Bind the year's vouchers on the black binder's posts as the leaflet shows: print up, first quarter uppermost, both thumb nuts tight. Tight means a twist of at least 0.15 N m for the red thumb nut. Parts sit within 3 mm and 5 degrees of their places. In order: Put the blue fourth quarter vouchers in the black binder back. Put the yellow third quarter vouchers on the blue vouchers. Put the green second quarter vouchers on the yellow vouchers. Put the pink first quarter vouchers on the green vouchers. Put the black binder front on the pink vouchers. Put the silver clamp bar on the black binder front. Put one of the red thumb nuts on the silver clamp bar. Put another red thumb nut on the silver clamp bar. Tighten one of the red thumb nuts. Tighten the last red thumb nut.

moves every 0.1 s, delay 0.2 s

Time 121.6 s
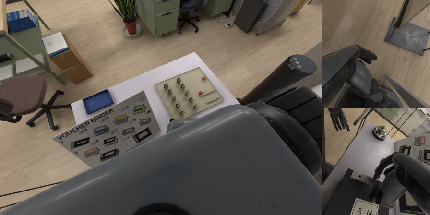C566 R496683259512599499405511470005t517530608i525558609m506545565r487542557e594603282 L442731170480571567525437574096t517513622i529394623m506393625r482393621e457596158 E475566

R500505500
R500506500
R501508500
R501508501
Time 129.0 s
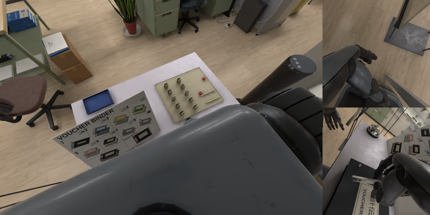C566 R505682264500600499403500477000t517536607i524551608m506544565r487541558e605593278 L442731170480571567525437574096t517513622i529394623m506393625r482393621e457596158 E475566

R500503500
hold
hold
R500501500
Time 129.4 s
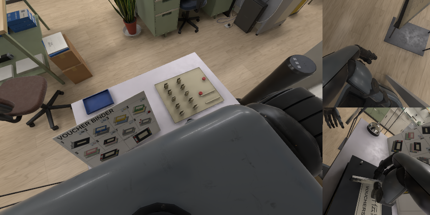C566 R506685264500600500402500478000t517536607i524551608m506544565r487541558e604594278 L442731170480571567525437574096t517513622i529394623m506393625r482393621e457596158 E475566

R500502500t502508497i499493496m500500501
R500503500t503513493i499488492
R500503500t502512494i499489493m500501500
R499502500t501503498i500497498m500500499
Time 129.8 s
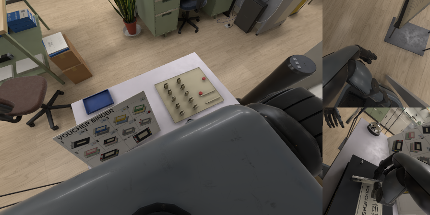C566 R506685264500600500403500478000t517537607i524551608m506544566r487541558e604594278 L442731170480571567525437574096t517513622i529394623m506393625r482393621e457596158 E475566

Rt500498500i500502500
R500500500t501497500i500503500
Rt501497500i500503500
Rt501497500i500503500
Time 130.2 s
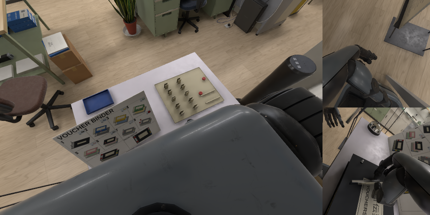C566 R505686264500600500403500478000t516536607i524552608m506544565r487541558e604594278 L442731170480571567525437574096t517513622i529394623m506393625r482393621e457596158 E475566

Rt501495500i501508500m500500502r500500501
Rt500497501i501509501m500500506r500499505
Ri501509501m500500506r500499506
Rm500500506r500499506
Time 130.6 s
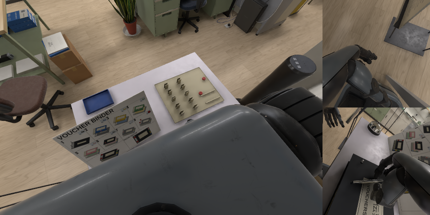C566 R506686264500600500403500478002t517532607i525558608m506544566r487541559e604594278 L442731170480571567525437574096t517513622i529394623m506393625r482393621e457596158 E475566

Ri500503500m500500505r500500504
hold
hold
Ri500499501r500500501
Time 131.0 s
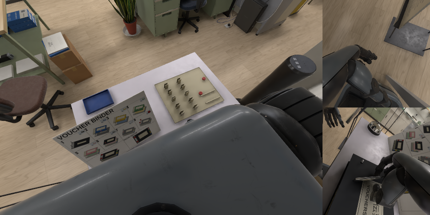C566 R506686264500600500403500478007t517531608i526564609m506544573r487540566e604594278 L442731170480571567525437574096t517513622i529394623m506393625r482393621e457596158 E475566

hold
R499501499i500498501
R498501498i500498500
R497500498
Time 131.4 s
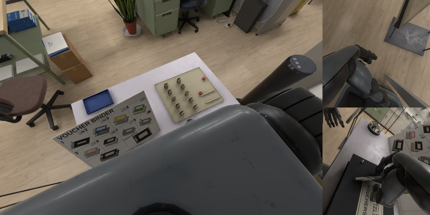C566 R505686264500600500403500478006t517531608i525563609m506544575r487540567e604594278 L442731170480571567525437574096t517513622i529394623m506393625r482393621e457596158 E475566

R497500498i500499500
R497500498
R498500498
R498500498
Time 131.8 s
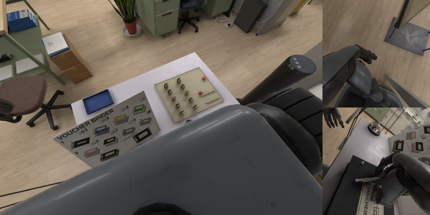C566 R504686263500600500403500478005t517531608i525561609m506544575r487540567e603595277 L442731170480571567525437574096t517513622i529394623m506393625r482393621e457596158 E475566

R498500498
R498500499
Rt500498500i500503501
R499500500
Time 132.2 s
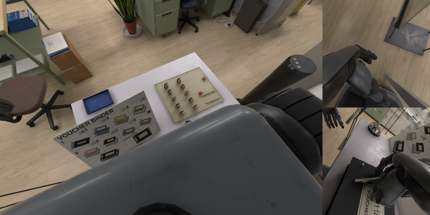C566 R503686262500600499403500478005t517531608i525561609m506544575r487540567e603596276 L442731170480571567525437574096t517513622i529394623m506393625r482393621e457596158 E475566

Rt500498500i500505501
R500500500t501497500i501507500
hold
Ri500506500
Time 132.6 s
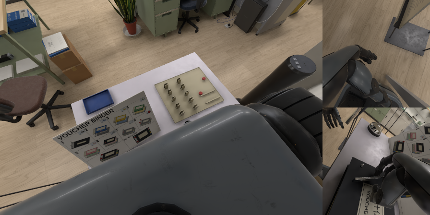C566 R503686262500600500403500478008t517529608i525563609m506544575r487540567e602597276 L442731170480571567525437574096t517513622i529394623m506393625r482393621e457596158 E475566

Rt500497500i501505501
R501500500t500496500i501505501
R501500501
hold
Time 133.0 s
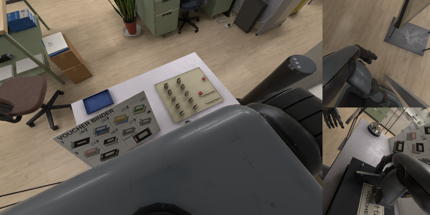C566 R503686262500600500403500478014t518526608i526570609m506544575r487540567e603596276 L442731170480571567525437574096t517513622i529394623m506393625r482393621e457596158 E475566

Ri500502500
hold
Ri500501500
Ri500500501
hold
Ri500499501
R500499500
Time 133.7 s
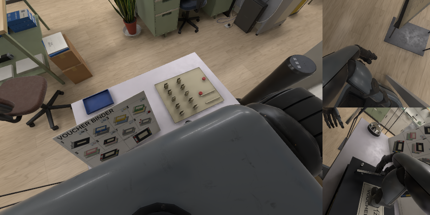C566 R503686263500600500403500478018t518523608i526571609m506544575r487540567e603596276 L442731170480571567525437574096t517513622i529394623m506393625r482393621e457596158 E475566

R500497500i500499501
R499495499i500499500
R499494499i500499500
R500493499
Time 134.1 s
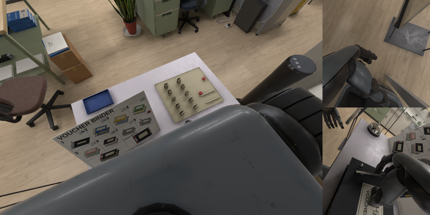C566 R503685263500600500403500478017t518523608i526570610m506544575r487540567e603596276 L442731170480571567525437574096t517513622i529394623m506393625r482393621e457596158 E475566

R500493500i500499500e502497502
R500495500e501498503
Ri500499499
hold
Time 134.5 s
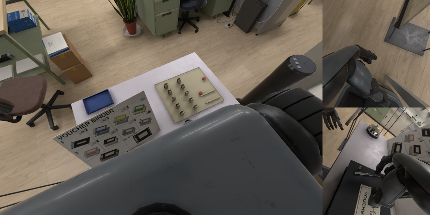C566 R503683263500600500403500478017t518523608i526569610m506544575r487540567e604595275 L442731170480571567525437574096t517513622i529394623m506393625r482393621e457596158 E475566

hold
hold
R498500499500503500500t500501500
R497500499500506500500t500503500e501504478
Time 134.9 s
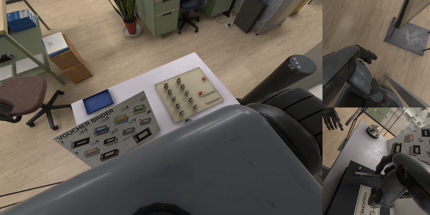C566 R503682262500600500403500478016t518523608i526569609m506544575r487540567e604595276 L442731170480571567525437574096t517513622i529394623m506393625r482393621e457596158 E475566

R496500499500508500500t500502499i500498499
R497501499501508500500t500506498i499494498m500500498r500500498
R497501499501508500500t501510496i499489496m500500497r500500497e500502472
R497500500500508500500t501511496i499490496
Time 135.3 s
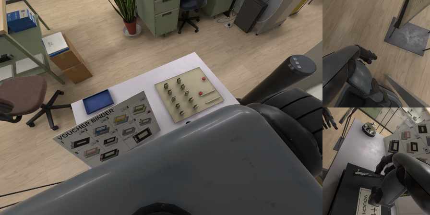C566 R502682262500600500401500487014t518526607i526568608m506544575r487540567e604596269 L442731170480571567525437574096t517513622i529394623m506393625r482393621e457596158 E475566

R497500500500508500500t501510496i499491496m500500497r500500497e498502471
R498501499500507500500t501507498m500500497r500500497
R499503499501504500500t501509498i500492498m500500497r500500497e496501480
R499505500m500500497r500500497e496502487
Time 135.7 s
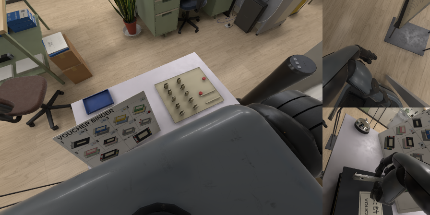C566 R500683261500600499400500499000t519537603i525556604m506544571r487540563e604597257 L442731170480571567525437574096t517513622i529394623m506393625r482393621e457596158 E475566

R500507500i499493499m500500497r500500497e496503492
R499507501t500505499i500495499m500500497e496503493
R499506500t500503500i500497500m500500497r500501497e496502493
R499504499t500501500i500498500m500500497e496502494
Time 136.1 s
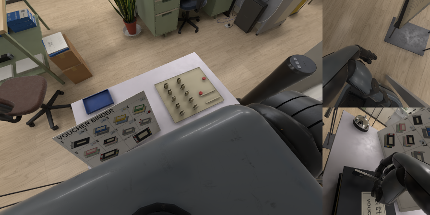C566 R500685261500600500400500501000t518539605i525554606m506544567r487540559e602598251 L442731170480571567525437574096t517513622i529394623m506393625r482393621e457596158 E475566

R499502499t500500501i500500501m500501498
R498501499t500499501r500501500
R497501499t500498501i500501501m500500502r500501502
R497500499i500502501m500500504r500500503
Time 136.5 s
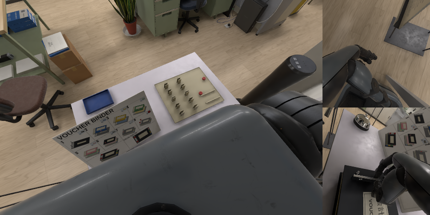C566 R500687261500600500400500501000t517538606i525554607m506544564r487541557e601599249 L442731170480571567525437574096t517513622i529394623m506393625r482393621e457596158 E475566

R497500499t500498500m500499505r500499504
R497500498m500500504r500499504
R498500498t500496501i501505502m500500506r500499506
R498500499i501506502m500500506r500499505
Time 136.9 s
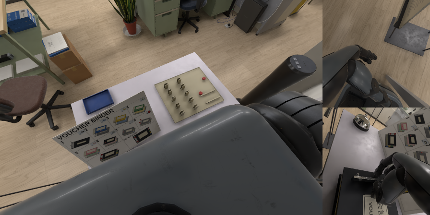C566 R498687260500600500400500501000t517536607i525555607m506544568r487541560e600600248 L442731170480571567525437574096t517513622i529394623m506393625r482393621e457596158 E475566

R497500499t500495501i501508502m500500505r500499504
Rt500498500r500500502
R497500499t500496500i501511502
R497500499i501510503
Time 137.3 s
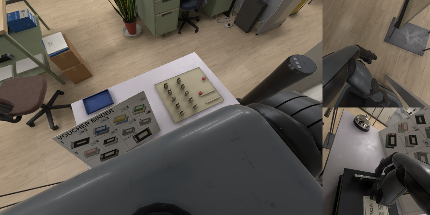C566 R497687260500600500400500501002t517532608i525558607m506544574r487540566e599600247 L441731170480571567525437574096t517513622i529394623m506393625r482393621e457596158 E475566

R497500500t500498500i501510503
hold
R498500500
Ri501507503
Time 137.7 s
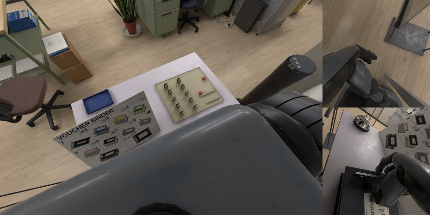C566 R497687259500600500400500501007t517530608i525563607m506544575r487540567e598600246 L441731170480571567525437574096t517513622i529394623m506393625r482393621e457596158 E475566

Ri501507504
R498501499499500503500
R498503499499500506500
R499504499499500508500i500506504
R500505500499500507500t500498500i501509504
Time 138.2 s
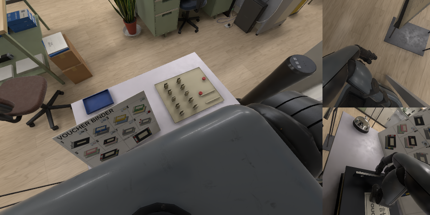C566 R497687259497600499400497501008t517529607i526564608m506544575r487540567e599600248 L442731170480571567525437574096t517513622i529394623m506393625r482393621e457596158 E475566

R499505499500497503500
R498505499500494500500t500496500i501512504
R497504498500494499500t500494501i501513505
R498504498501494498500t499494501
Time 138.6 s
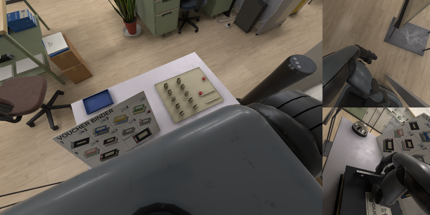C566 R496687259489599498401489498008t518529607i526564607m506544575r487540567e601599256 L441731170480571567525437574096t517513622i529394623m506393625r482393621e456596158 E475566

R498503498501494498500t500492502i500500498
R498504498501495499500i501505501
R499504499501496499500t500498501i500501500m500500499r500500499
R500504499500496499500t500496502i500498498m500499500r500499500
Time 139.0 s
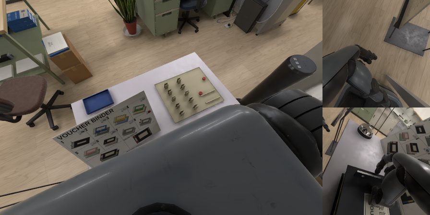C566 R495687259492600498401492489019t517524606i526575611m506544575r487540567e600601260 L442731170480571567525437574096t517513622i529394623m506393625r482393621e457596158 E475566

R500503499t500496502m500500501r500500501
Rt500495503m500500501r500500501
hold
Rt500495503
